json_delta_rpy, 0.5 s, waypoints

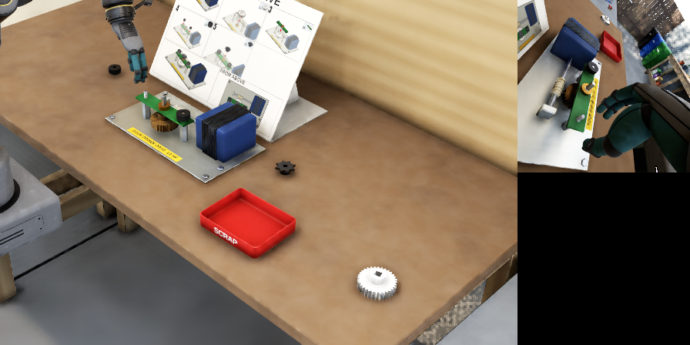R 501 94 116, 1 1 -100, -35 -94 -1, 40, tips 12 13 105, 20 65 105, 6 66 105. Base. Camera -460 -1306 1058, 56 58 -58, 73 -68 2

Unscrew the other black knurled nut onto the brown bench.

{"arm": {"position": {"x": 9.7, "y": -150.9, "z": -0.9}, "rotation": {"roll": -0.4, "pitch": 0.5, "yaw": -43.7}, "thumb": {"thumb_x": 0.1, "thumb_y": -0.5, "thumb_z": 0.0}, "index": {"index_x": 0.0, "index_y": 0.1, "index_z": 0.0}, "middle": {"middle_x": 0.0, "middle_y": -0.4, "middle_z": -0.1}}}
